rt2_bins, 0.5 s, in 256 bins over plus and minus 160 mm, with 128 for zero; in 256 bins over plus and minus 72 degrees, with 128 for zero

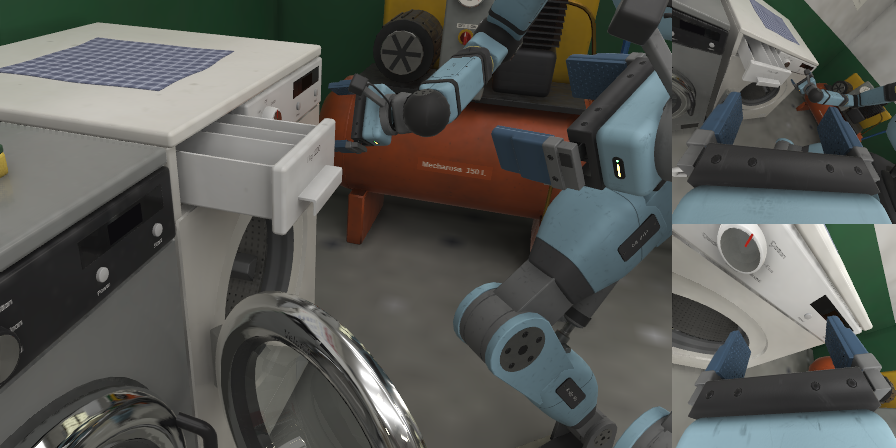R 379 -472 776, 54 -81 -23, -34 -45 82, 94. L 489 100 967, 17 -98 -14, -88 -21 43, 94. Camera 872 441 1112, -43 -77 -47, -88 46 4

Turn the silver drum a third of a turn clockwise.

0 128 128 97 128 128 128 0 128 128 97 128 128 128 0
